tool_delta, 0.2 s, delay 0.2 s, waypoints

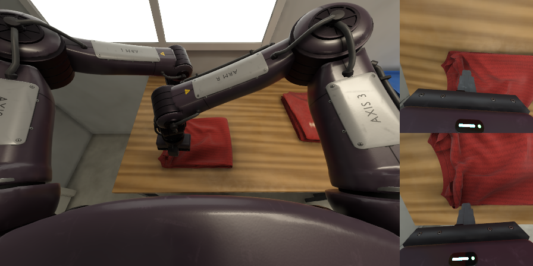R -96 502 221, -9 100 0, 100 9 0, 0. L -97 501 406, -8 100 0, 100 8 0, 0. Base. Head 0 57. Camera 593, 0 84 54, 100 0 0

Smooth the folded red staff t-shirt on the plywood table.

R501530529494500500500 L500529529495500500501 B500500500 E496499
